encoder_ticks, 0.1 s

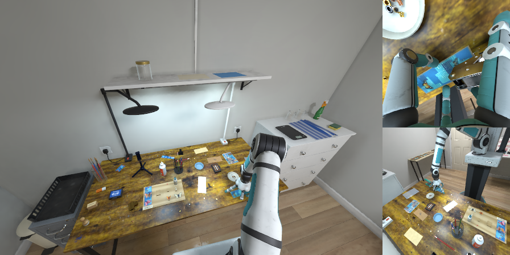R joints 33 54 103 -11 24 152, 472 -294 13, -4 -6 -100, -100 -7 5, 59, tips 0 -37 139, 112 -36 131, 22 30 139, -22 30 139, -109 -35 133. Torso joints 727. Base. Camera 30 169 943, 82 -15 -56, -18 -98 0
2429,2663,3214,1928,2319,3780,59,0,-37,139,112,-36,131,22,30,139,-22,30,139,-109,-35,133,727,0,0,2048

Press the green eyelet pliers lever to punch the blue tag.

2429,2660,3216,1929,2320,3779,64,0,-41,143,114,-37,128,24,33,142,-24,33,143,-111,-36,131,727,0,0,2048
